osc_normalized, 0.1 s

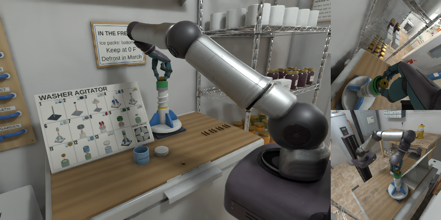R 651 -101 291, 0 0 -100, -35 -94 0, 19, tips 13 29 124, 24 64 125, 6 62 125, -10 42 56, -22 42 51. Base. Camera -32 487 432, 71 -63 -33, -67 -74 -4

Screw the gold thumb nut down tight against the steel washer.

[0.001, 0.000, 0.006, -0.001, -0.001, 0.051, 0.88, -0.031, -0.088, 0.025, 0.006, 0.031, 0.013, 0.000, 0.038, 0.019, 0.000, 0.000, 0.000, 0.000, 0.000, 0.000, 0.000, 0.000, 0.000]
